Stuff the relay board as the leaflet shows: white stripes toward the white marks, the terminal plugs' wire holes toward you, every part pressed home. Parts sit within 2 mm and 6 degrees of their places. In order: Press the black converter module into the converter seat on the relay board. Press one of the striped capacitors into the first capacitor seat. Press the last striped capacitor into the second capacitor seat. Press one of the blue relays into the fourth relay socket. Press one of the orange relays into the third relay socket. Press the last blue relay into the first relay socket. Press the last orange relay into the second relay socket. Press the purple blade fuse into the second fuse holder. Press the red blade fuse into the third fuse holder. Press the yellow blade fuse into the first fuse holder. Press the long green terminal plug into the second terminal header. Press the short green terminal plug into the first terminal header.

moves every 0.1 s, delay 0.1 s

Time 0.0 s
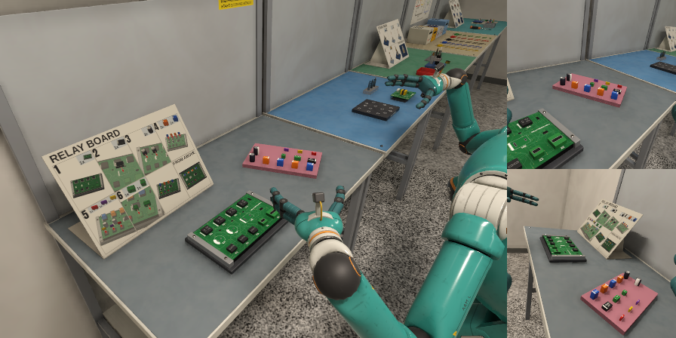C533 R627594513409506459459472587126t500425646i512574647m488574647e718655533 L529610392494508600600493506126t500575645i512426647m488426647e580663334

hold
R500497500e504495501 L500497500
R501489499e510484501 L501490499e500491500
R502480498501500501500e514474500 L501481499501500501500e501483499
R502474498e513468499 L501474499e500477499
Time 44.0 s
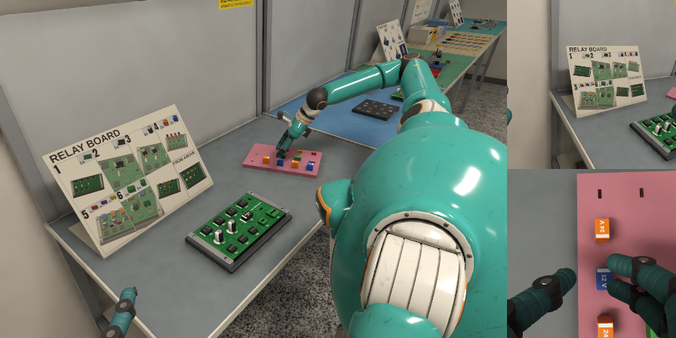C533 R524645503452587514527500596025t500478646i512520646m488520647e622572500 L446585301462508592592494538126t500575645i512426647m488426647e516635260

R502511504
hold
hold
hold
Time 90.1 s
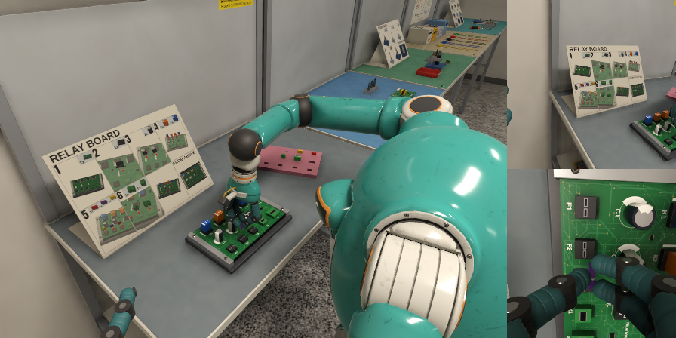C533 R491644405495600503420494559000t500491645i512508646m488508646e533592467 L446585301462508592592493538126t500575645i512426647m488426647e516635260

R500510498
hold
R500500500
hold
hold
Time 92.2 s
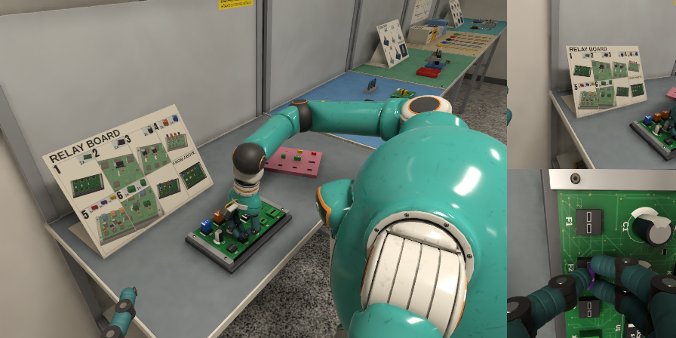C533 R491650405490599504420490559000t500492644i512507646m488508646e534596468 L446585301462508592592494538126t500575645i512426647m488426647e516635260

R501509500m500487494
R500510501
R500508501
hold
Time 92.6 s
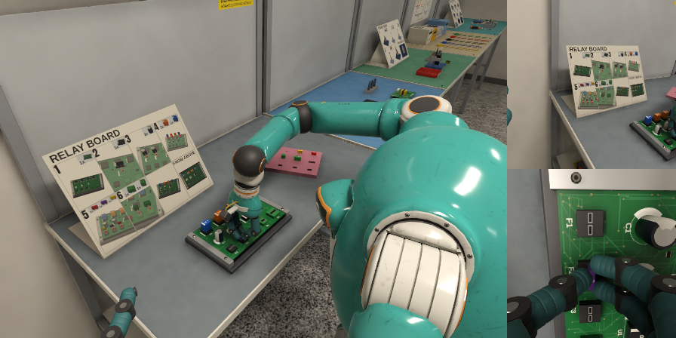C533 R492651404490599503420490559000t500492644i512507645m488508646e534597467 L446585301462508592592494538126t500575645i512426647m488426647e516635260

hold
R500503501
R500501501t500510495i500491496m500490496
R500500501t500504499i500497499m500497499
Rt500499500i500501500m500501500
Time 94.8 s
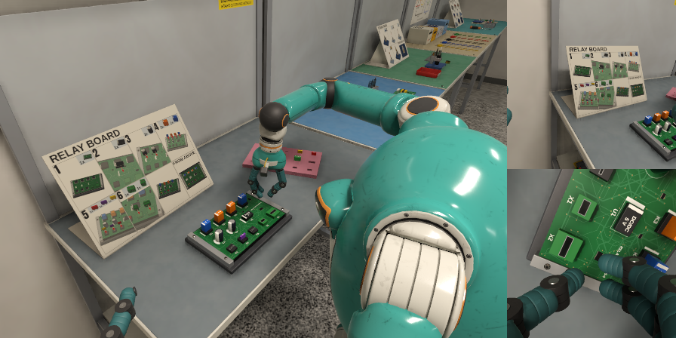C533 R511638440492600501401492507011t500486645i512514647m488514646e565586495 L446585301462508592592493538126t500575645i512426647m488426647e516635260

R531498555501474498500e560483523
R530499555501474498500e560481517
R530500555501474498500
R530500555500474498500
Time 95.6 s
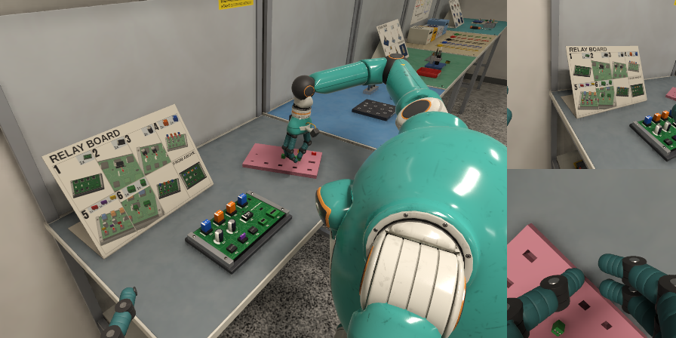C533 R538638489496600498425496434011t500486645i512514647m488514646e613571502 L446585301462508592592494538126t500575645i512426647m488426647e516636260

R531506554500474499500
R530508554500474499500
R529510552500474499500
R526512545500477500500
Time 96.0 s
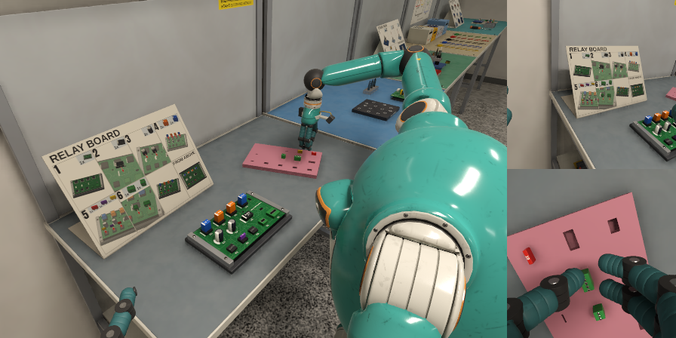C533 R551641512499600497455497411011t500486645i512514647m488514646e623566499 L446585301462508592592494538126t500575645i512426647m488426647e516635260

R521514537500482500500
R513515523500489500500
R506515510500494499500
R502509503
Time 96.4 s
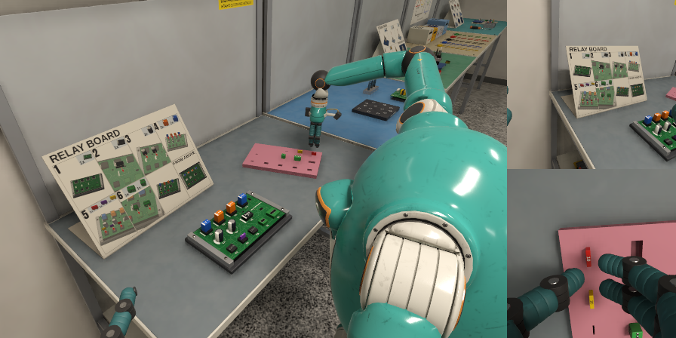C533 R558648523499600496472496404011t500486645i512514647m488514646e624567499 L446585301462508592592494538126t500575645i512426647m488426647e516636260

hold
R500500500
hold
R499501500
R499506498500500501500
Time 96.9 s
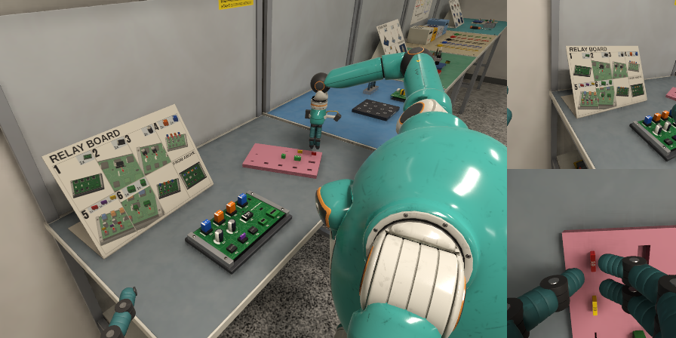C533 R558649524500600496473497404011t500486645i512514647m488514646e624567499 L446585301462508592592494538126t500575645i512426647m488426647e516635260

R499511497
R500513498
R500513500
R500511501
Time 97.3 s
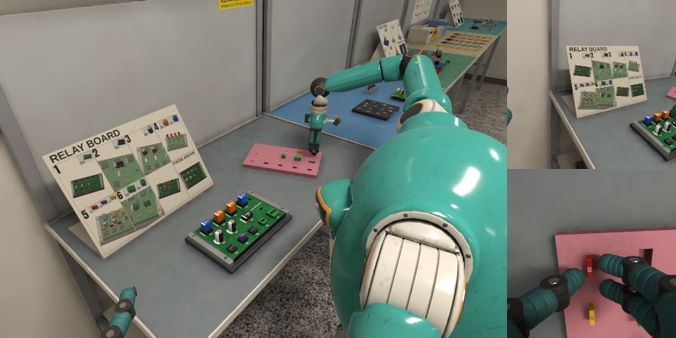C533 R557654523499600496473496404011t500486645i512514647m488514646e623569500 L446585301462508592592494538126t500575645i512426647m488426647e516635260

R500509500
hold
R500501500
Rt500503500i500495500m500496500
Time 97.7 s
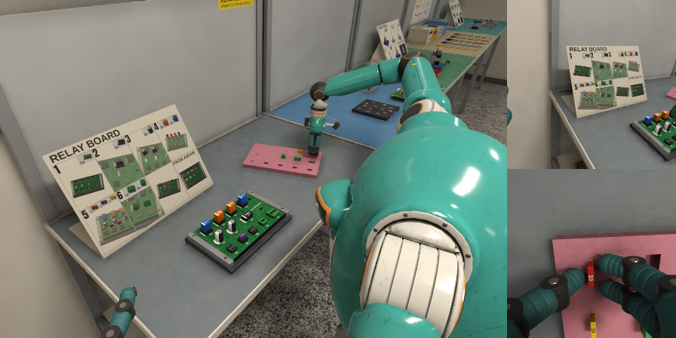C533 R557656523499600496473496404011t500486645i512514647m488514646e623570500 L446585301462508592592494538126t500575645i512426647m488426647e516635260

Rt500504501m500495500
Ri500494499
Rt500505500i500494500m500495500
Rt500506500i500495500m500495500
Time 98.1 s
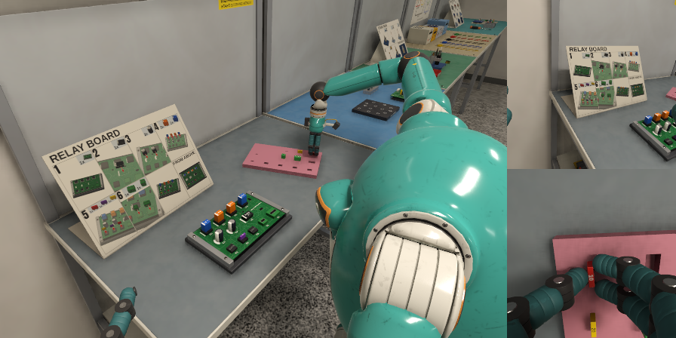C533 R557656523499600496473496404003t500489646i512508647m488509647e623571500 L446585301462508592592494538126t500575645i512426647m488426647e516635260

R500498500t500502499i500499499m500499499
R500496500t500505497i500497498m500497498
R500493500t500507496i500495497m500495497
R500491500
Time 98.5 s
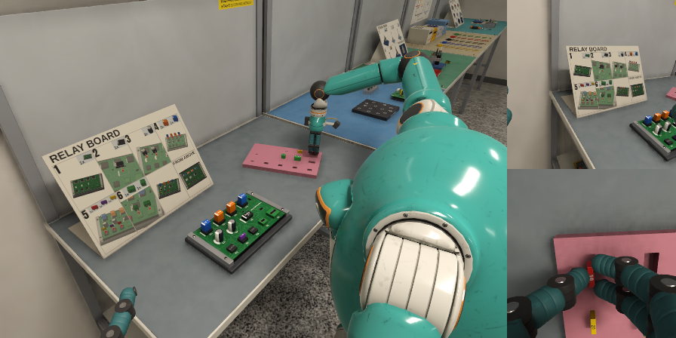C533 R557654523499600496473496404001t500490646i512508647m488509646e623570500 L446585301462508592592493538126t500575645i512426647m488426647e516636260

R500489500
R500489500
R500493500
hold
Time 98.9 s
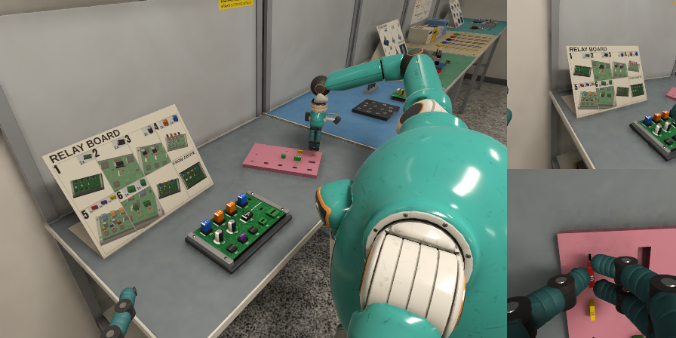C533 R557650523499600497473496404001t500490645i512508647m488509646e624568499 L446585301462508592592494538126t500575645i512426647m488426647e516635260

hold
R499495498500501500500t500508497i500494497m500494498
R497490494501503500500i500493497
R492486485501508500500t500509496
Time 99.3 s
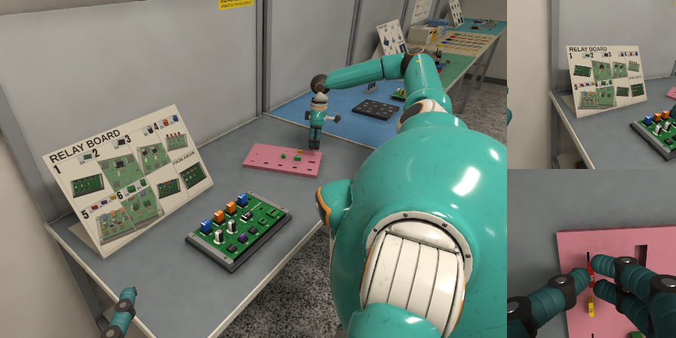C533 R557648522499600497471497404000t500491646i512508646m488508646e624567499 L446585301462508592592494538126t500575645i512426647m488426647e516635260

R486484474500514500500m500493497
R479484463500520500500
R474486454500524500500e489500504
R471489448500527500500
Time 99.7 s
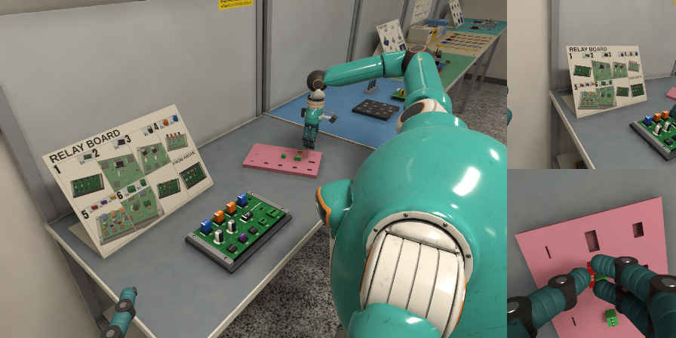C533 R548641506498600498445497416000t500491645i512508646m488508646e622566499 L446585301462508592592494538126t500575645i512426647m488426647e516635260

R471491447500529500500
R471494446499530500500
R470494446499530501500
R470496445500529501500
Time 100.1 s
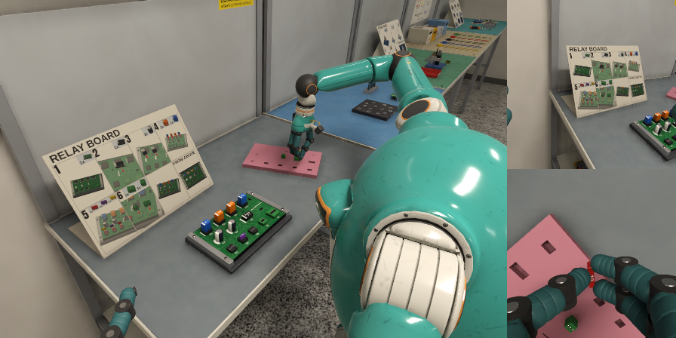C533 R535638482497600498415496448000t500491645i512508646m488508646e609572503 L446585301462508592592493538126t500575645i512426647m488426647e516635260

R470497445500529500500
R470498445499530500500e444517499
R470499445500530501500e441514493
R470500445500530501500
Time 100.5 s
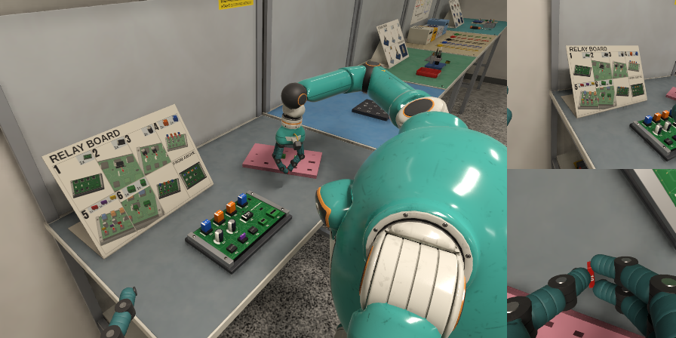C533 R522637458496600500401496489000t500491645i512508646m488508646e585580502 L446585301462508592592493538126t500575645i512426647m488426647e516635260

R470500445499530501500
R470503445499530500500
R470504446500529500500
R471506447500529501500
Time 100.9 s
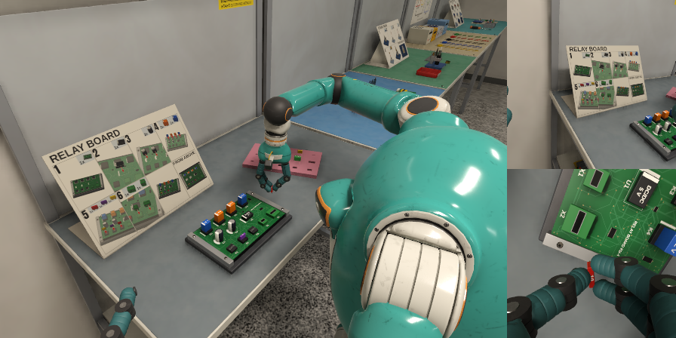C533 R509638434496600501406496532000t500491645i512508646m488508646e558586492 L446585301462508592592493538126t500575645i512426647m488426647e516635260

R473509448500528501500
R477512456500523501500
R482514467500518501500
R490515482500510501500
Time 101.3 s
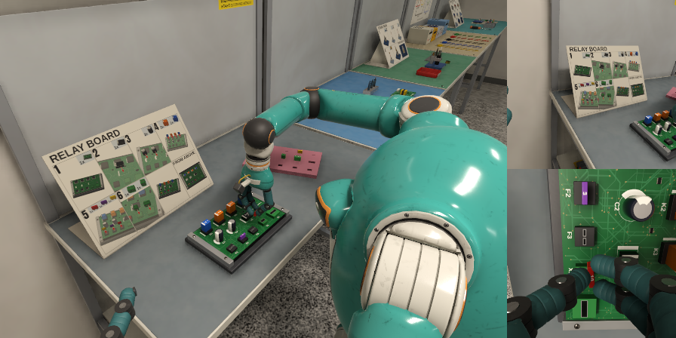C533 R499643415497600503423496563000t500491645i512508646m488508646e540591477 L446585301462508592592493538126t500575645i512426647m488426647e516635260

R496515493499504501500e495505495
R500509499e499502500
R500502500500500500500e500501500
hold
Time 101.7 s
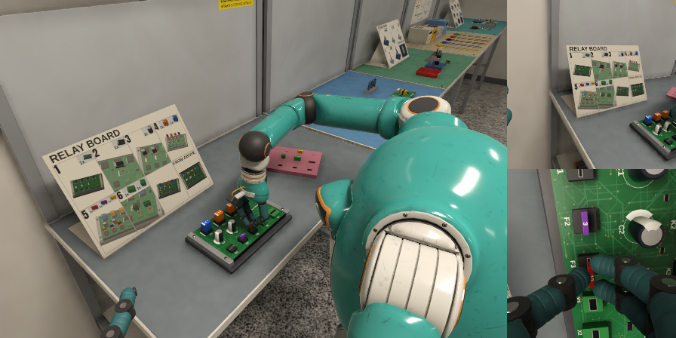C533 R498647413496600503425495566000t500491645i512508646m488508646e539593475 L446585301462508592592494538126t500575645i512426647m488426647e516635260

hold
hold
hold
R501502501499500501500
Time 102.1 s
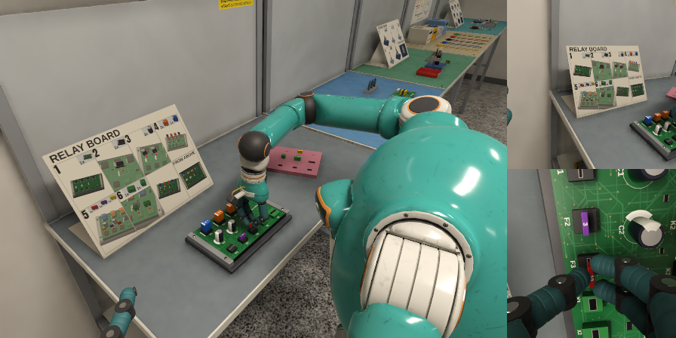C533 R498647413496600503425496566000t500491645i512508646m488508646e539593475 L446585301462508592592493538126t500575645i512426647m488426647e516635260

R502503501499501502500
R502504500499501501500
R501504500
R500504501
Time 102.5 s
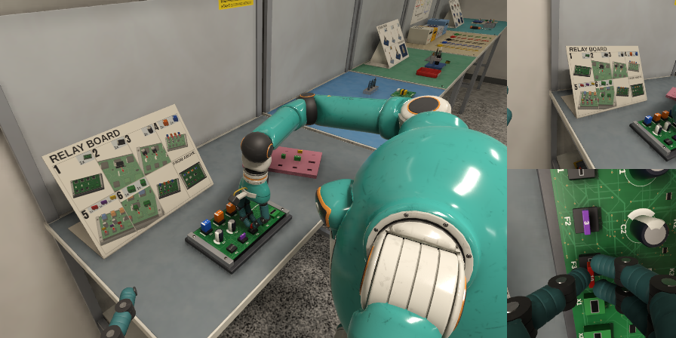C533 R499649413495600501426495567000t500491645i512508646m488508646e540594476 L446585301462508592592493538126t500575645i512426647m488426647e516635260

R500504501
hold
R500503500
hold
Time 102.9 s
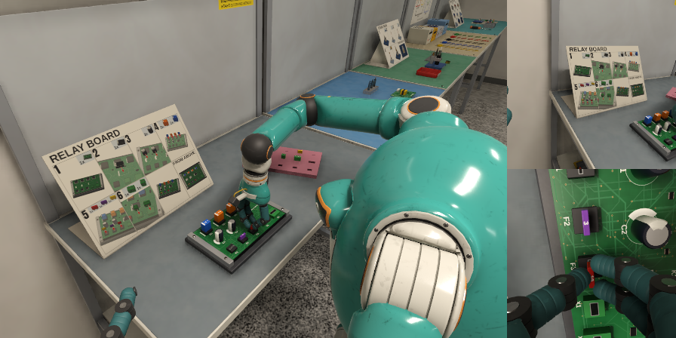C533 R498649413495600501426495567000t500491645i512508646m488508646e540595476 L446585301462508592592494538126t500575645i512426647m488426647e516635260

hold
hold
R501503500t500512495i500489496m500490496
R501505500t500515493i500487494m500487495
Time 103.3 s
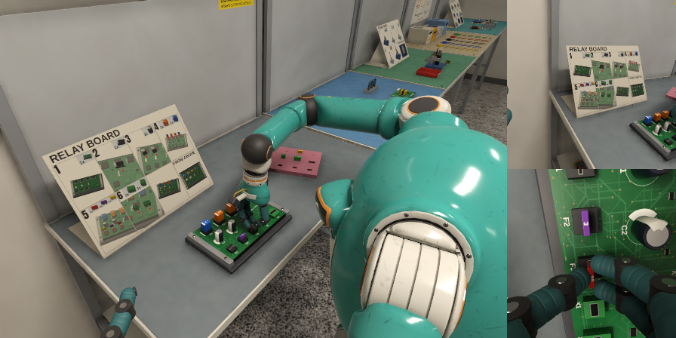C533 R499649413495600501426495567000t500491645i512507646m488508646e540595476 L446585301462508592592493538126t500575645i512426647m488426647e516635260

R501507501t500516492m500487494
R500509500i500487494
R500510500
R501510500
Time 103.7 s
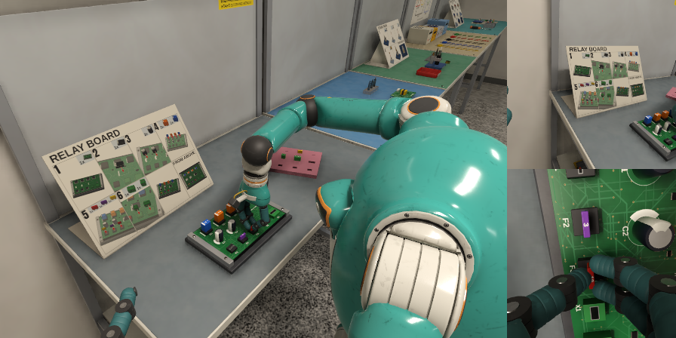C533 R498651413495600501426495567000t500491645i512507646m488508646e541596476 L446585301462508592592493538126t500575645i512426647m488426647e516635260

R501508501
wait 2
R501504501
R501501501t500512494i500491496m500491496
Rt500504498i500497499m500497499
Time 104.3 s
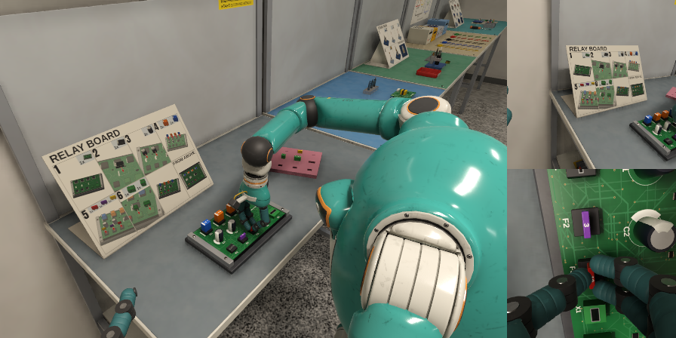C533 R498651413495600501426495567000t500491645i512507646m488508646e541596476 L446585301462508592592493538126t500575645i512426647m488426647e516636260

Rt500499500i500501500m500501500
Rt500498500i500502500m500502500
Rt500498500i500502500m500503500
R500500500m500502500
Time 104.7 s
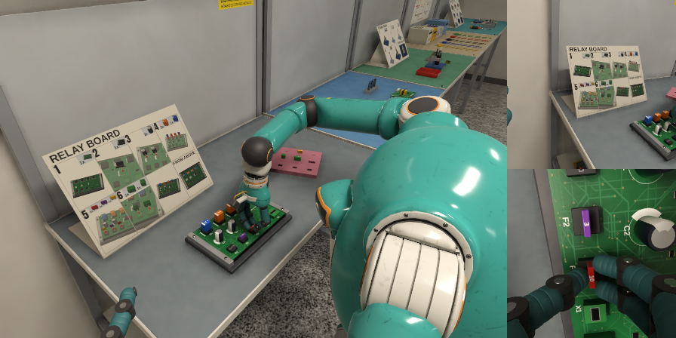C533 R499651413495600501426495567004t500489645i512510646m488511646e541596476 L446585301462508592592494538126t500575645i512426647m488426647e516635260

Ri500501500m500501500
hold
R500499500t500499500i500502500
R500493500
R500487501500499500500t500497500i500503500m500502500
R503483508500496500500
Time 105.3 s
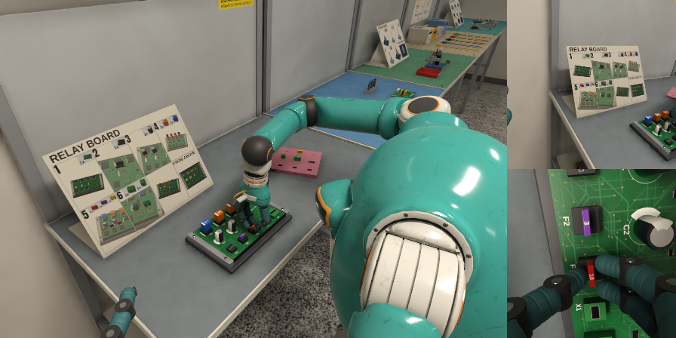C533 R499649413495600501425495567007t500488645i512512646m488511646e541594476 L446585301462508592592494538126t500575645i512426647m488426647e516635260

R507482517500491499500
R512484531500484499500
R517487544500478499500
R521491552501474499500
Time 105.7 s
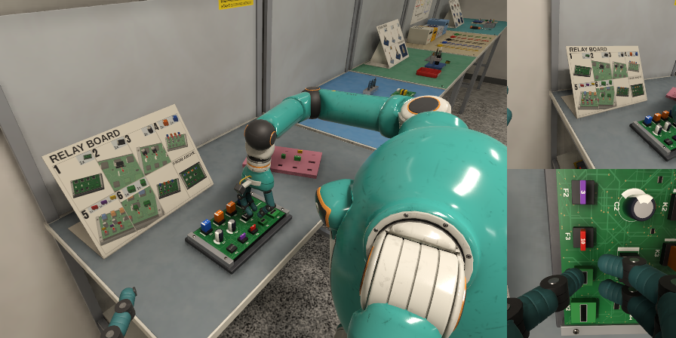C533 R503642423495600501415495552011t500485645i512513646m488513646e550589486 L446585301462508592592493538126t500575645i512426647m488426647e516635260

R523493556501472499500
R524495558500470499500
R524496558500470498500
R524498558500470498500e554484518
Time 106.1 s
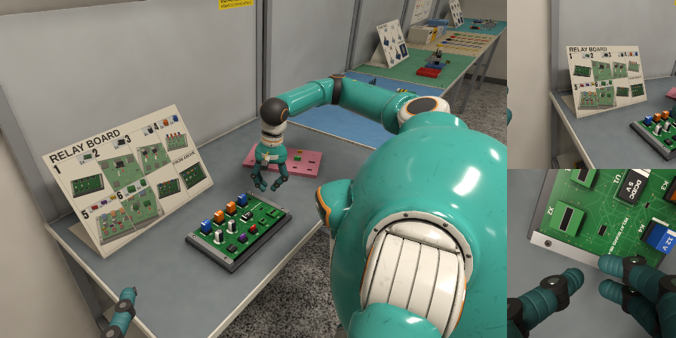C533 R513639448496600500401496511011t500485645i512513646m488513646e574584499 L446585301462508592592494538126t500575645i512426647m488426647e516635260

R523499559500470499500
R523500559500470500500
R524501558500469500500
R524501558501469499500
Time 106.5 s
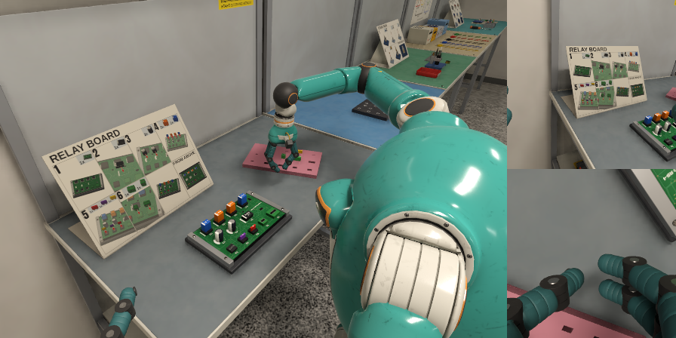C533 R523638474497600498406496467011t500485645i512513646m488513646e597577504 L446585301462508592592493538126t500575645i512426647m488426647e516635260

R523503558501470499500
R523504558500470500500
R524506558500469500500
R524508557500469500500
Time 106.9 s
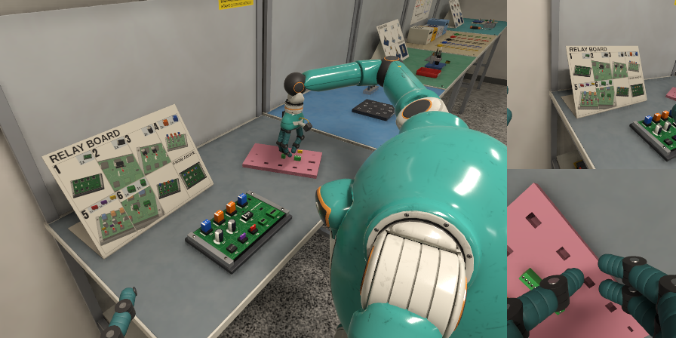C533 R533639500498600497430497429011t500485645i512513646m488513646e610573503 L446585301462508592592493538126t500575645i512426647m488426647e516635260

R522510555500471500500
R519512548500475500500
R516515539500479500500e501502500
R510516523500487500500
